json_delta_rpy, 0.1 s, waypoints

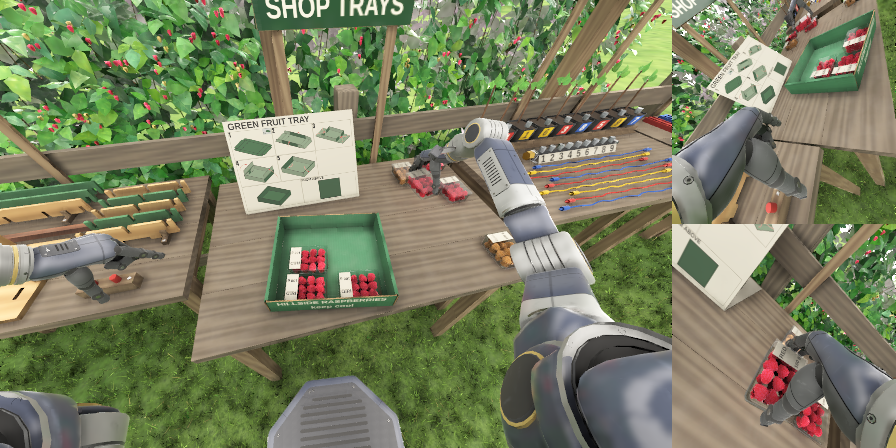R 677 -353 121, 1 -1 -100, 96 27 1, 96, tips 15 -16 122, 21 109 123, 4 107 125, -12 107 121, -28 102 104. L 376 388 163, 10 -10 -99, -70 70 -14, 72, tips 15 12 123, 15 -105 124, 6 -44 75, -10 -40 67, -22 -39 60. Base. Head -6 49. Camera 111 -7 580, 66 -7 -75, -10 -100 0

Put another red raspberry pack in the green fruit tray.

{"right": {"position": {"x": -15.3, "y": 17.5, "z": 1.9}, "rotation": {"roll": 0.1, "pitch": 0.2, "yaw": 5.0}, "grip": 0.98, "thumb": {"thumb_x": -2.5, "thumb_y": 10.1, "thumb_z": 2.0}, "index": {"index_x": 0.0, "index_y": -7.0, "index_z": 2.5}, "middle": {"middle_x": 0.2, "middle_y": -5.2, "middle_z": 0.4}, "ring": {"ring_x": 0.3, "ring_y": -3.6, "ring_z": 0.9}, "little": {"little_x": 0.2, "little_y": 0.0, "little_z": 0.3}}, "left": {"position": {"x": 0.4, "y": 0.7, "z": -0.5}, "grip": 0.74, "thumb": {"thumb_x": 0.1, "thumb_y": 0.0, "thumb_z": 0.0}, "index": {"index_x": 0.0, "index_y": 0.3, "index_z": 0.1}, "middle": {"middle_x": 0.0, "middle_y": 0.1, "middle_z": 0.5}, "ring": {"ring_x": 0.0, "ring_y": -0.2, "ring_z": -0.1}, "little": {"little_x": 0.6, "little_y": 0.0, "little_z": -0.7}}, "base": {"forward": -0.1, "left": 0.2, "turn_left": 0.1}, "head": {"pan": -0.8, "tilt": -0.6}}
